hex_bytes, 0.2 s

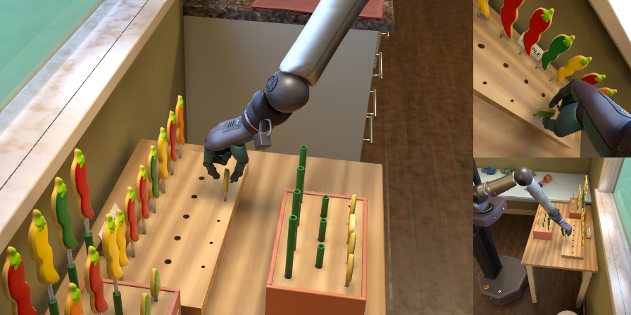R -10 765 1077, 2 99 12, -98 0 19, 10, tips 15 29 124, 15 65 125, 7 44 74, -10 40 66, -21 39 59. Base. Camera 863, 1 56 83, 100 -2 0

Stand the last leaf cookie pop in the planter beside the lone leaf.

800800800800800800E43800800800800800800800800800800800800800800800800800800
